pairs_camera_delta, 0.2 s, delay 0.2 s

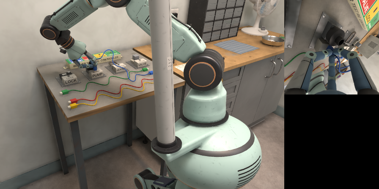R -239 -144 1096, 50 50 71, 67 -74 5, 6, tips 0 -7 144, 9 7 146, -12 8 146. Base. Camera 1317, 3 -86 -52

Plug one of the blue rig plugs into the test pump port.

position x=+0 y=+8 z=+5 rotation rx=-0.3 ry=-0.1 rz=+0.1 grip=-6 thumb thumb_x=+0 thumb_y=+0 thumb_z=+0 index index_x=-6 index_y=-5 index_z=-3 middle middle_x=+6 middle_y=-5 middle_z=-3 | base forward=+0 left=+0 turn_left=+0.0
